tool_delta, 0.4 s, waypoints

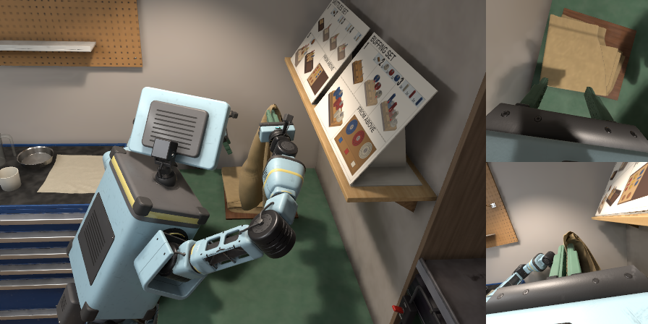R 124 675 1301, -16 -16 97, 99 0 16, 5. L -22 1023 1639, 38 92 7, 12 3 -99, 70. Base. Camera 1241, 2 56 83, 100 -4 0

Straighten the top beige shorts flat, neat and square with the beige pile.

R502500491500500500495 L500500500501499500500 B500500500
